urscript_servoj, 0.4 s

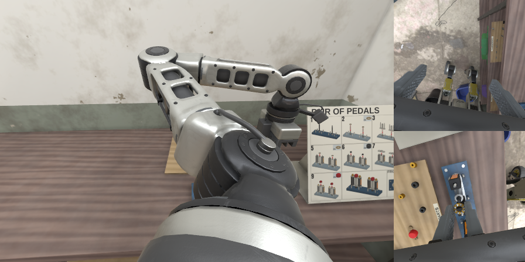R joints 108 41 71 133 76 86 -14, -38 -474 161, 0 0 -100, -32 95 0, 19. L joints 137 21 -114 75 -48 97 -132, 452 108 357, 0 0 -100, 0 -100 0, 110. Torso joints 410. Base. Head -74 32. Camera 64 -86 456, 23 -82 -52, -96 -27 0
servoj([1.8920, 0.7225, 1.2351, 2.3149, 1.3181, 1.4942, -0.2494]) # right
rq_move(211) # right
servoj([2.3833, 0.3616, -1.9843, 1.3159, -0.8321, 1.7017, -2.2984]) # left
rq_move(0) # left
set_torso([0.410])
set_base([0.000, 0.000, 0.0000])
set_head([-1.2990, 0.5499])

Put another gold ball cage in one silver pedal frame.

servoj([1.8930, 0.7327, 1.3203, 2.3285, 1.3797, 1.4289, -0.2582]) # right
rq_move(234) # right
set_base([0.000, 0.000, 0.0002])
set_head([-1.2972, 0.5499])
